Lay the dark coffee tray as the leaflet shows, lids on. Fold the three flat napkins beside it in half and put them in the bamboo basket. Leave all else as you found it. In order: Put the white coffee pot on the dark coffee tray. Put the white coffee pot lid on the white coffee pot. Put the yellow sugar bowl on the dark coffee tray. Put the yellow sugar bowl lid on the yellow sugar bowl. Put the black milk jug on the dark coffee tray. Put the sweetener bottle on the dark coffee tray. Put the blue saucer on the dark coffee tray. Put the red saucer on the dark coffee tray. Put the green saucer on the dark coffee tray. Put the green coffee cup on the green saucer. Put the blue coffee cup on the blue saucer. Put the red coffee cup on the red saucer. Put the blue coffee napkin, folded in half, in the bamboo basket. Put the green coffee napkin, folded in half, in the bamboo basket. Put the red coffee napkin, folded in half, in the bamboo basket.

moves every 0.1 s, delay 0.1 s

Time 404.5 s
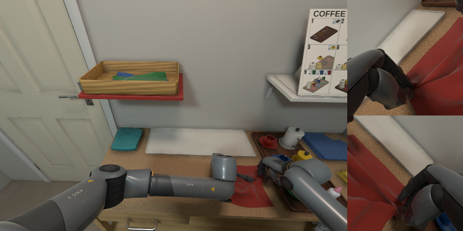C538 R600654341501600501486499599015t516530622i525564626m506559626r487542558e614601227 L550656344499600501475500403000t518463623i524449625m506453624r486457556e456599300 E506538

R497503496500505500500t500494500i501506499r500499505
R496503496500505500500r500499505
R496504496500506500500i500500499
R497506496500505499500t500501501
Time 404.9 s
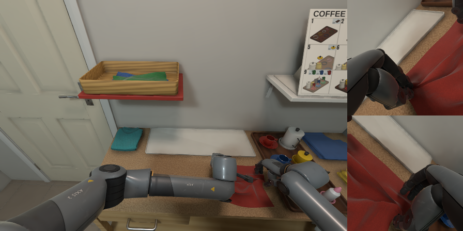C538 R599656339501600502495499600042t516517623i526576625m506575625r487541566e611604225 L550656344499600501475500403000t518463623i524449625m506453624r486457556e456599300 E506538

R497509497
R498510498500501500500t501501501i500499500
R499509499
R500506499
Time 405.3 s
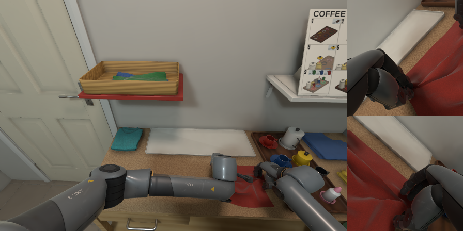C538 R598659338502600502499499600041t516518623i526575625m506575625r487540567e609606224 L550656344499600501475500403000t518463623i524449625m506453624r486457556e456599300 E506538

hold
hold
hold
R499502500
R499505502
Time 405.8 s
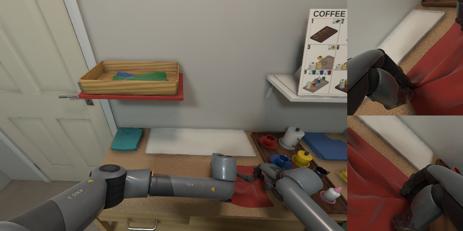C538 R598660338502600502499498600040t517518624i526575625m506575625r487540567e609607224 L550656344499600501475500403000t518463623i524449625m506453624r486457556e456599300 E506538

R500507503
R500508503
R500508502
R500507500i500501500
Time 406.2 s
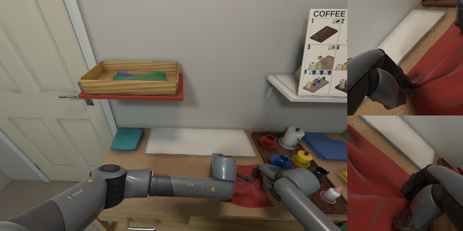C538 R598663340502600502499498600041t517517624i526574625m506575625r487540567e608608225 L550656344499600501475501403000t518463623i524449625m506453624r486457556e456599300 E506538

R500506500t500502500
Rt500503500i500502500m500501500
R500505500
Ri500503500
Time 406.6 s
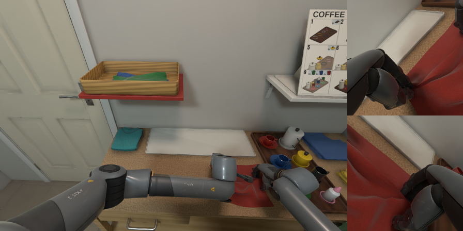C538 R598663340502600501499499600041t517516624i526574625m506574625r487540567e608608226 L550656345499600501475501403000t518463623i524449625m506453624r486457556e457599301 E506538

R500504499t500504500
hold
Rt500504500i500502500m500501500
hold
Rt500504499
hold
Rt501505499i500500501
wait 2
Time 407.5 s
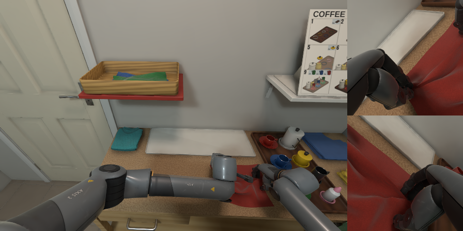C538 R598663340502600502499498600040t517520623i526576625m506575624r487540567e608608226 L550656344499600501475501403000t518463623i524449625m506453624r486457556e456599301 E506538

Rt500503500i500497500m500497500
Rt500503501i499494500m500495500
hold
Rt500503500i499493499m500495500
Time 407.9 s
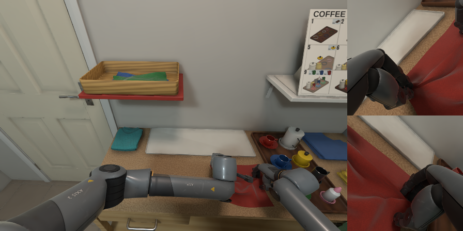C538 R598663340502600502499498600034t517522623i526573625m506572624r487540567e608608225 L550656344499600501475501403000t518463623i524449625m506453624r486457556e456599301 E506538

Rt500505500i499492499m500495500
R501504499499500500500m500495500
Ri500495500m500495500
Rt500505500i500496500m500495500
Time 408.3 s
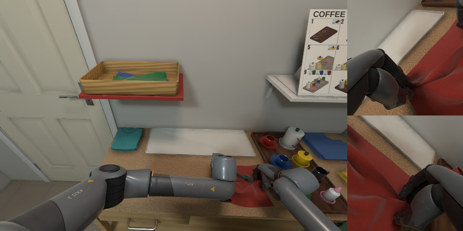C538 R598663340502600501499499600025t517524624i525565624m506567625r487540567e608608226 L550656344499600501475501403000t518463623i524449625m506453624r486457556e456599301 E506538

Rt500501500i500496500m500495500
R501503500i500495500m500495500
Ri500495500m500495500
Ri500495500m500495500
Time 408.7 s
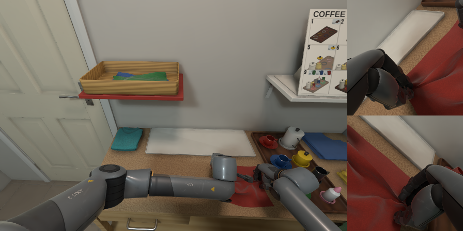C538 R598663340502600501499499600020t517524624i525560625m506561625r487540567e608608226 L550656344499600501475501403000t518463623i524449625m506453624r486457556e456599301 E506538

Ri500495500m500495500
R500504499i500495500m500495500
Ri499494500m500494500
Ri499494500m500494500
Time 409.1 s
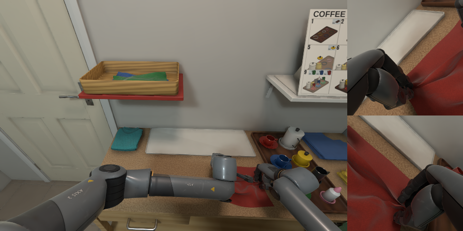C538 R598663340502600501499499600014t517524624i524554625m506555625r487540567e608608226 L550656344499600501475501403000t518463623i524449625m506453624r486457556e456599301 E506538

Ri499494499m500494500
Rt500505499
Rt500515497i500494498m500495497r500500499
Rt501524494i499491496m500492495r500500497
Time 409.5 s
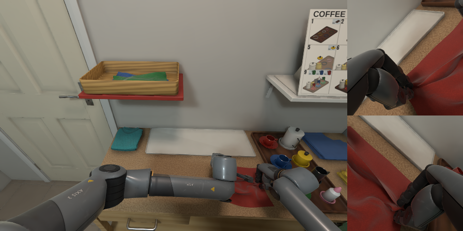C538 R598663340502600501499499600008t517524624i524548624m506550625r487540567e608608226 L550656344499600501475501403000t518463623i524449625m506453624r486457556e456599300 E506538

Rt502528491i499489495m500490494
Ri499489495r500500497
Rr500500497
Rt503523492m500491495r500500497
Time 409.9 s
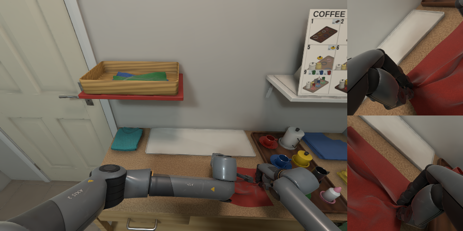C538 R598663340502600501499499600000t516531623i524548624m506547623r487540563e608608226 L550656344499600501475501403000t518463623i524449625m506453624r486457556e456599301 E506538

Ri499487494r500500497
Rt503526490i499486493m500489494r500500497
R500503499t504529489i499485493m500488493
R500502499i499484493r500501497
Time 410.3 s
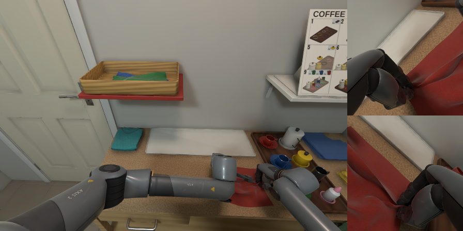C538 R598663340502600502499498600000t517532623i524548624m506547623r487541560e608608226 L550656344499600501475501403000t518463623i524449625m506453624r486457556e456599301 E506538

R500502499
Rt504530488m500487493
Rr500501499
R500501500m500486492
Rr500501499
hold
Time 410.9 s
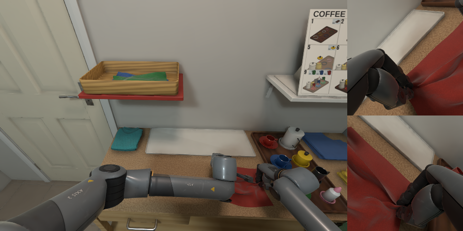C538 R598662340502600501499499600000t517532623i523547624m506547624r486543556e608608225 L550656344499600501475500403000t518463623i524449625m506453624r486457556e456599300 E506538

hold
R500499499
R500497500
R500494500t504531488
R500490501
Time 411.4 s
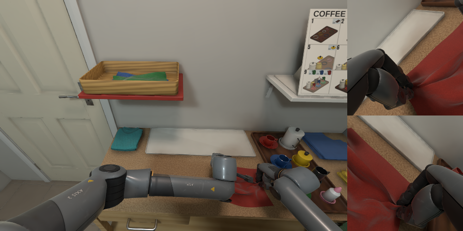C538 R598662340502600501499499600000t517532623i523547624m506547624r486543556e608607225 L550656344499600501475500403000t518463623i524449625m506453624r486457556e456599300 E506538

R500488500
R500487501t504531487
R500489501
R500490501
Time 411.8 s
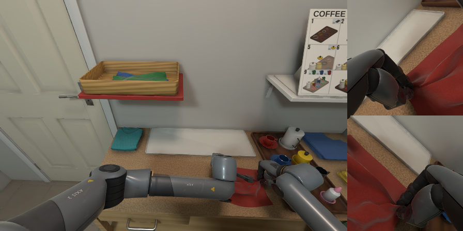C538 R598657340502600501499499600000t517532623i523547624m506548625r486543556e609606225 L550656344499600501475500403000t518463623i524449625m506453624r486457556e456599300 E506538

hold
R500498500
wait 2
R500497500500499500500 L500497499
R500494500500498500500 L499494499
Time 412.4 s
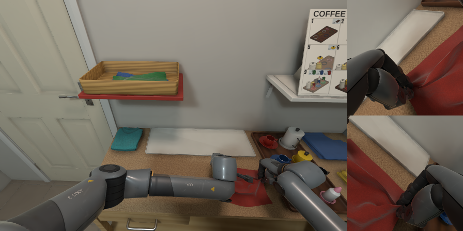C538 R598655340502600501499499600000t517532623i523547624m506548625r486543556e610605226 L550656344499600501475500403000t518463623i524449625m506453624r486457556e456599300 E506538

R500490501500496501500 L499490499
R501486502501495501500 L499487498501499499500
R501481502501494501500 L499482497e495495505
R500478502501493501500 L498479496501499499500e495493506
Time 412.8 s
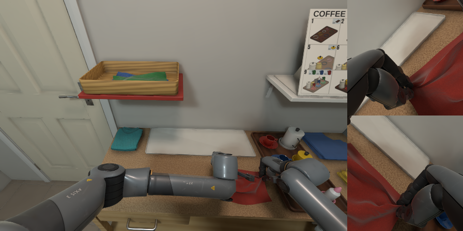C538 R598651340501600502494498600000t517532623i523547624m506548625r486543556e612603226 L550652344499600501476501403000t518463623i524449625m506453624r486457556e455598301 E506538

R500474502501493501500 L497474496
R498470503501493501500 L495471497501500500500
R496466503502495501500 L494467499502500500500
R493463503 L492464501502500499500
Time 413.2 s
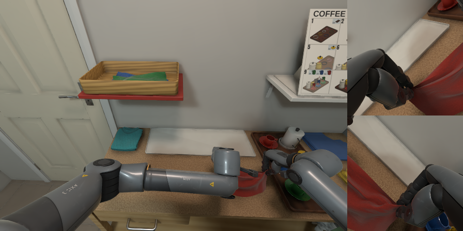C538 R598640341500600503483497599000t517532623i523547624m506548625r486543556e616597227 L549641342500600503477503403000t518463623i524449625m506453624r486457556e453595303 E506538

R491462502502499500500 L489463502502500499500
R488462503502500500500 L486463502502500500500e489488508
R482465504501500501500 L481465504e485488508
R476469506501500501500 L476469506501500500500e480490505
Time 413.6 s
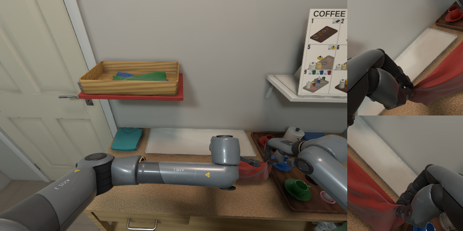C538 R593622343499600507481493598000t517532623i523547624m506548625r486543556e619593230 L544623343502600507477507403000t518463623i524449625m506453624r486457556e446590307 E506538

R471473507502500500500 L471474507501500500500e475493503
R469475508 L468476507502500500500e473494501
R468476508501500500500 L467476507e473493500
R468476508 L468476507501500500500e473492499
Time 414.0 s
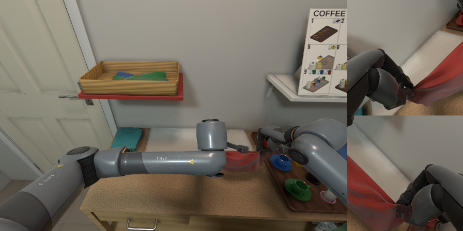C538 R582611345499600508482492598000t517532623i523547624m506548625r486543556e619592236 L533613346502600509477509403000t518463623i524449625m506453624r486457556e438588307 E506538

R468477507501499501500 L468477507501499500500e474493497
R467477507502499501500 L468478507501499500500e474493496
R468477507 L468477507501500500500e474491496
R468477507501500500500 L468477507501500500500
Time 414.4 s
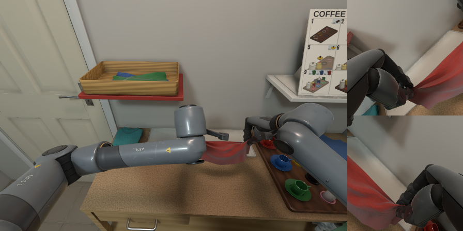C538 R568601348498599510481489598000t517532623i523547624m506548625r486543556e617592248 L519603349503599510477511403000t518463623i524449625m506453624r486457556e426585306 E506538

R467477507502500500500 L468477507502500500500
R467477506 L468477506502500500500
R467476505502500501500 L468477505502500500500
R467476505503500501500 L467477505502500500500
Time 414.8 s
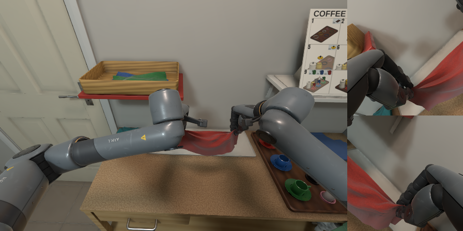C538 R554591351498599513482487597000t517532623i523547624m506548625r486543556e613590261 L505593352503599513477513404000t518463623i524449625m506454624r486457556e415582303 E506538

R468477504503499500500 L467477505502500499500
R467478504503499500500 L467477504503500499500e474489486
R467477504503500501500 L467477503503500500500
R467477503503500501500 L466477503503500500500
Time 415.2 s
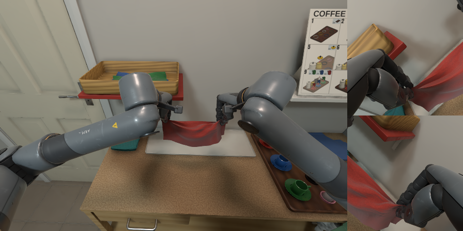C538 R538580353497598517481482597000t517532623i523547624m506548625r486543556e605586276 L489581354504598517477518404000t518463623i524449625m506454624r486457556e401576296 E506538

R467477502504500501500 L466478502503500499500
R466478502504500501500 L466478502504499499500
R467478502504500501500 L467478502504499499500
R467477502504500500500 L467477502504500499500
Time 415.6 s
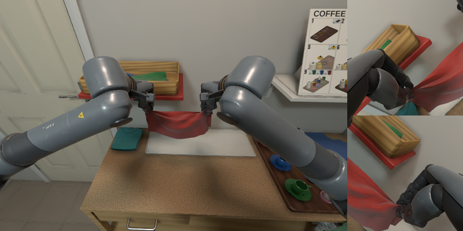C538 R524570355495597523482477596000t517532623i523547624m506548625r486543556e596581287 L475572355505597523478523405000t518463623i524449625m506454624r486457556e392573288 E506538

R467477502504500500500 L467478502503500500500
R467477502504500501500 L466478502503500500500
R467478502504500501500 L466477502504500499500
R467478502504500501500 L467477502505500499500
